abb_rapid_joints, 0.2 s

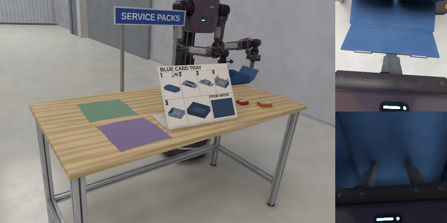R joints 0 2 -45 94 33 -93 -72, 359 -3 15, 0 0 -100, 99 -10 0, 59. L joints -5 2 9 110 8 -105 -112, 410 301 93, 0 1 -100, -100 10 0, 0. Torso joints 845. Base. Camera 1780 -1539 533, -75 55 -37, 57 82 7
T_ROB_R: MoveAbsJ [0.2,2.2,-45.2,94.0,32.9,-93.2,-71.8], vmax, fine, tool0;
T_ROB_R: g_MoveTo 59.5;
T_ROB_L: MoveAbsJ [-5.0,1.6,9.3,110.0,7.6,-105.2,-112.1], vmax, fine, tool0;
T_ROB_L: g_MoveTo 0.0;
Set_torso [845.3];
Set_base [0.0,0.0,0.0];

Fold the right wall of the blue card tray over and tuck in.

T_ROB_R: MoveAbsJ [-0.6,1.3,-44.2,92.2,32.3,-91.1,-72.7], vmax, fine, tool0;
T_ROB_R: g_MoveTo 59.7;
T_ROB_L: MoveAbsJ [-5.1,1.9,6.6,111.9,7.8,-107.2,-109.4], vmax, fine, tool0;
Set_torso [844.1];
